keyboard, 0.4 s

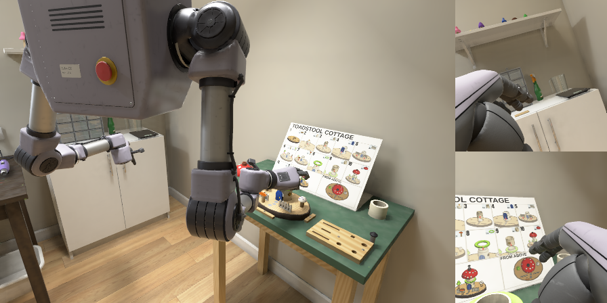R 238 404 834, 36 65 67, 90 -44 -6, 96, tips 15 -12 123, 26 106 124, 5 106 125, -11 40 66, -27 37 59. L -500 420 1182, -6 70 71, 49 64 -59, 96, tips 15 12 123, 26 -105 124, 5 -106 125, -16 -106 122, -40 -102 103. Base. Camera 528, 0 33 95, 100 -1 0

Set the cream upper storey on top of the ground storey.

R> d31 r10 s7 k2 e2 j2 x9 thumb 0 9 2 index -1 -8 1 middle 0 -9 0
